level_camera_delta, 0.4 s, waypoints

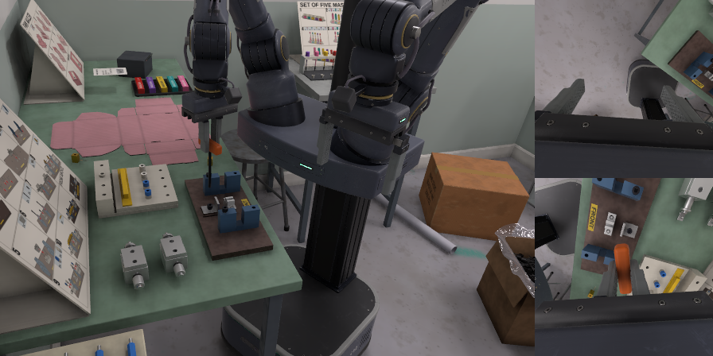R -93 456 868, 0 100 0, -75 0 -66, 17. L 163 346 604, 0 100 0, -75 0 66, 110. Base. Camera 633, 4 52 85, 100 -7 0

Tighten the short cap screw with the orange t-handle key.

R502514481500401500484 L500500500500500500500
